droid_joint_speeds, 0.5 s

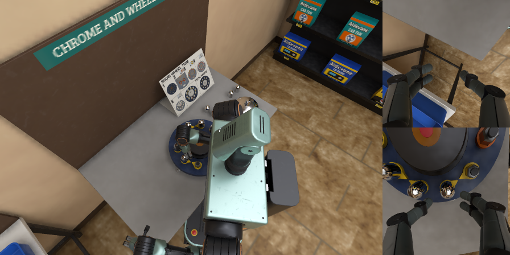R joints -27 2 138 2 -110 -129, 257 -242 146, 0 0 -100, -65 76 0, 53, tips 0 -36 146, 12 34 146, -12 34 147. L joints -12 5 127 4 -94 -12, 413 251 161, 35 0 -94, -91 25 -33, 52, tips 0 35 146, 12 -34 146, -12 -34 146. Torso joints 847. Base. Camera 161 240 1292, 6 -50 -87, -99 -12 0

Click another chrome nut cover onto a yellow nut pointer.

[-0.03, 0.01, 0.02, 0.01, 0.01, 0.01, 0.58, 0.000, 0.000, 0.000, 0.000, 0.000, 0.000, 0.000, 0.000, 0.000, -0.02, 0.00, 0.03, -0.01, 0.00, 0.00, 0.58, 0.000, 0.000, 0.000, 0.000, 0.000, 0.000, 0.000, 0.000, 0.000, 0.000, -0.076, -0.022, 0.056]
